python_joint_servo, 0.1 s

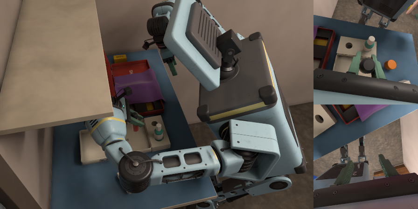R joints 156 43 -95 120 -40 98 71, 325 -166 223, -34 -1 -94, 12 -99 -4, 64. L joints 125 27 -85 85 136 -104 -96, 433 88 141, -67 -20 -71, -29 96 0, 25. Torso joints 330. Base. Camera 277 751 951, 9 -68 -72, -99 -14 1
right.servo_j([2.717, 0.745, -1.659, 2.087, -0.707, 1.712, 1.241])
right.gripper.move(0.064)
left.servo_j([2.174, 0.467, -1.486, 1.488, 2.375, -1.823, -1.671])
left.gripper.move(0.025)
torso.move(0.330)
base.move(0.000, 0.000, 0.000)

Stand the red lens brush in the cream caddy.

right.servo_j([2.716, 0.746, -1.660, 2.088, -0.707, 1.711, 1.241])
left.servo_j([2.183, 0.437, -1.491, 1.590, 2.390, -1.665, -1.529])
left.gripper.move(0.000)
